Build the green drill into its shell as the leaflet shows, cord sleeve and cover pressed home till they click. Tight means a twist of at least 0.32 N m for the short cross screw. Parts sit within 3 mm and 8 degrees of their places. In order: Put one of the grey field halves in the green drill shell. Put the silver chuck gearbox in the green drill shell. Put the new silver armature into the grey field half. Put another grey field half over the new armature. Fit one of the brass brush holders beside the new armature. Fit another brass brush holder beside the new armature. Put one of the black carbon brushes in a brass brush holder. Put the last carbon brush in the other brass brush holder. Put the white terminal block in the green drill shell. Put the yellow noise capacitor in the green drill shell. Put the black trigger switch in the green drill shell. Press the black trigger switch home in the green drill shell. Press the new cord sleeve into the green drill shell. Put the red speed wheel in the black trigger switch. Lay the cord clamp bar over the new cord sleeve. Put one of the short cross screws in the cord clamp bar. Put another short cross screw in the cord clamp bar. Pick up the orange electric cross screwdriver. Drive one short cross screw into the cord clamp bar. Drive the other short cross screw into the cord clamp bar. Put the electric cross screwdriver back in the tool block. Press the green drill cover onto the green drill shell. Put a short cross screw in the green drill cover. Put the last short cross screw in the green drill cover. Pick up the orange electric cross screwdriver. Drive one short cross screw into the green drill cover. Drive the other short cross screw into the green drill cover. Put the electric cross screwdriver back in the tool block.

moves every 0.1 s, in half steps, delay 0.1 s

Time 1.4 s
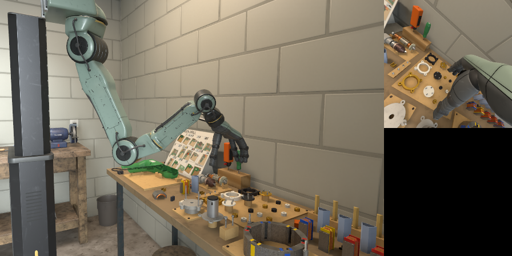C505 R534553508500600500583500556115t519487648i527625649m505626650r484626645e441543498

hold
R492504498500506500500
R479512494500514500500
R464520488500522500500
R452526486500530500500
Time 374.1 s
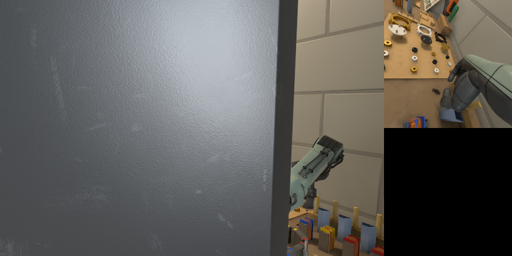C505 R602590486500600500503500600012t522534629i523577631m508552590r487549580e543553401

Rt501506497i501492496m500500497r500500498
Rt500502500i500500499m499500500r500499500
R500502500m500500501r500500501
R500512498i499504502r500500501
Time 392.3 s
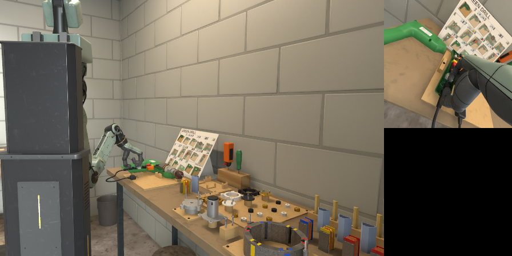C505 R413593639500600500586500550010t523535629i524576630m508552589r487548579e378582547

R503468496t500494500i499506500
R505458495t500495500i499506500
R506462493t500497500
R503476495
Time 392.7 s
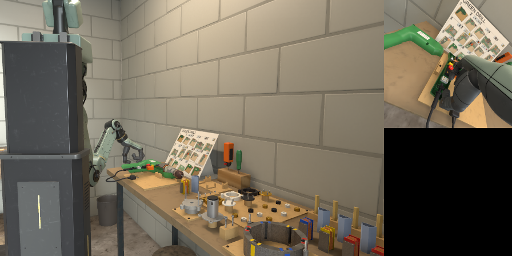C505 R414586638500600501586499550019t522529629i523582630m508552589r487548579e379581550

R500488498
R500496500
hold
hold
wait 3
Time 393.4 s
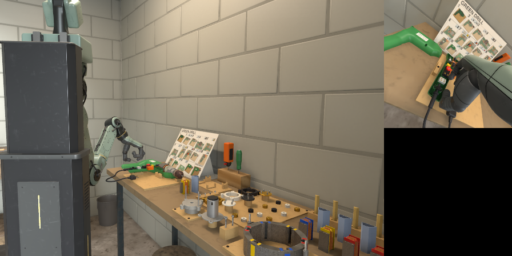C505 R414584637500600500586500550019t522529629i523583630m508552589r487548579e379581552

R513500488498504500500t500503500i500497500
R528500475496508497500t500505500i500495500
R550500455495512495500
R568500439493516494500i500495500
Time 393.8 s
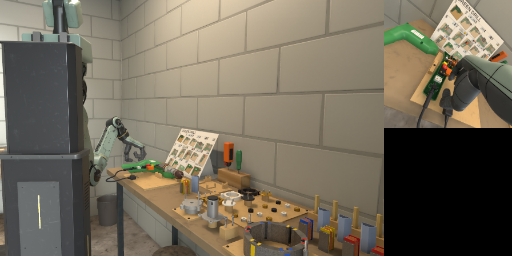C505 R418584634501600499588499547014t522532629i523580631m508552589r487548579e380581551

R578502430491520494500i500497500
R581502427489520494500t500501500
R581502427489520494500
R580502429489520494500t500501499i500497499
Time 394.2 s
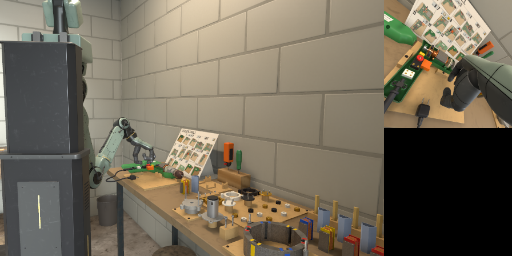C505 R436584618505600492594498534010t522535629i523577631m508552589r487548579e383582547

R581502427489520494500t501500500i500499500
R581502427489520496500i500499500
R581502427489520496500t500501500i500501500
R582502429489520496500i500501500
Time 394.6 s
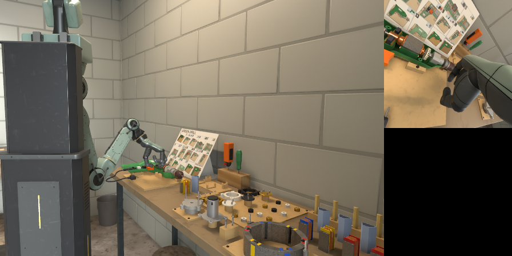C505 R454585601505598483598498519009t523535629i524575630m508552589r487548579e387582544

R582502429489520496500
R581502427487520495500
R583502427487520495500
R582502429489520496500
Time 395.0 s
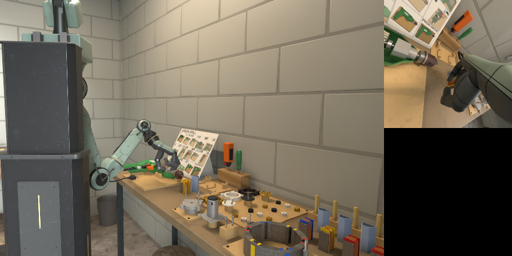C505 R472585585504597474600497504009t522536628i524576630m508552589r487548579e392581543

R582502429489520496500
R582500429488518498500
R583500427488518498500
R585502428488520498500
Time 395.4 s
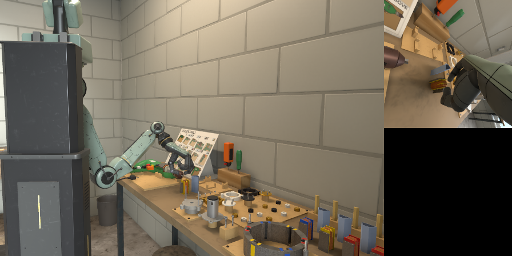C505 R490585569501594466599496490009t522536628i524576630m508552589r487548579e401579543

R582502429488518500500
R577502434488516500500
R559500451492514498500
R537500469495508497500
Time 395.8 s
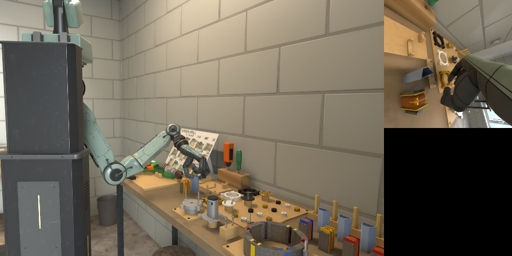C505 R507586553495591459597495477009t522536628i524576630m508552589r487548579e412576544

R517498485496504497500
hold
hold
hold
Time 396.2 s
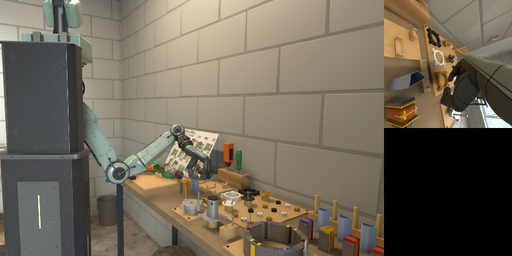C505 R510586550494590457596494474009t522536628i524576630m508552589r487548579e416574544

hold
hold
R500500500
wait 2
R500512500
R502528500
R502548502500498500500
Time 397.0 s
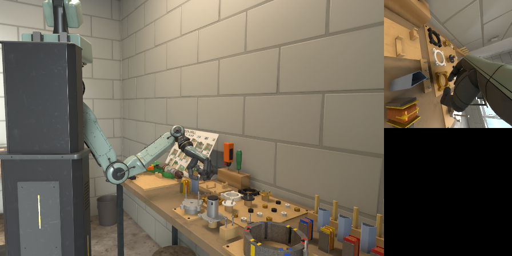C505 R510588550495590457596493474009t522536628i524576630m508552589r487548579e415574543

R502562502
R500558500
R500546500
R500530500502500500500
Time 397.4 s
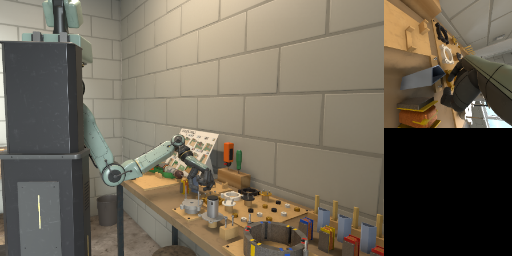C505 R511600551495590457597494475009t522536628i524576630m508552589r487548579e411576542

R500520500
R498512500
R498504500
hold
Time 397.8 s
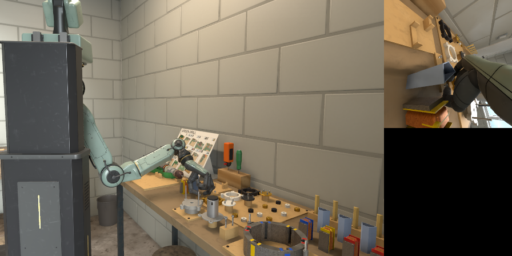C505 R510604551494590458597494475009t522536628i524576630m508552589r487548579e410577541

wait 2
Rt500503500i500497500
Rt500504500i500495500
hold
Rt500502500i501495500
Ri501495500
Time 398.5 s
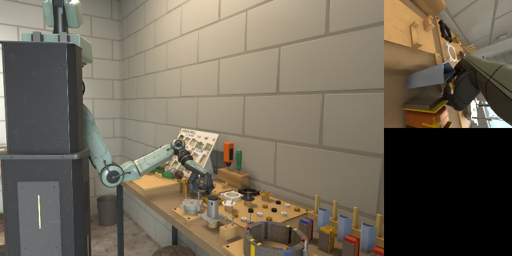C505 R510604551495591458597494475003t522540628i524572631m508552589r487548579e410577541

Rt500501500i501495500
Rt500503500i500495500
Rt500504500i500495500
Rt500504500
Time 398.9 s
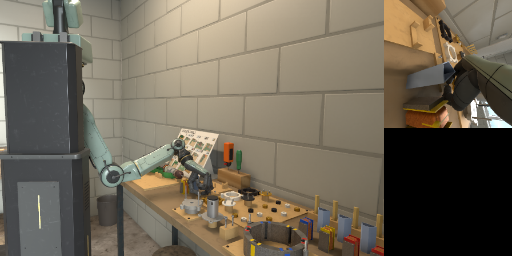C505 R510604551495591458597494475000t522541628i525566631m508552589r487548579e410577541

Rt500500499i500499500
Rt500501499i500498498m500500499r500500498
Rm500500497r500500497
Rt501503499i501497499m500500496r500500496
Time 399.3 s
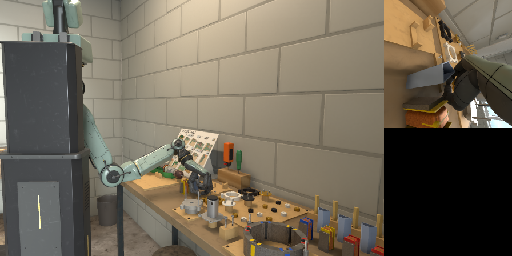C505 R510604551495591458597494475000t522542628i525564631m508552589r487548579e410577541

Rm500500496
Rm500500497r500501497
Ri500498499
Rm500501498
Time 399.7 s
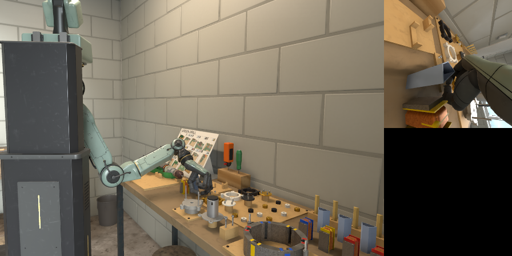C505 R511604551495591458597494475000t522542629i526564631m508552584r487549575e410577541

hold
hold
R500484500
R500464502
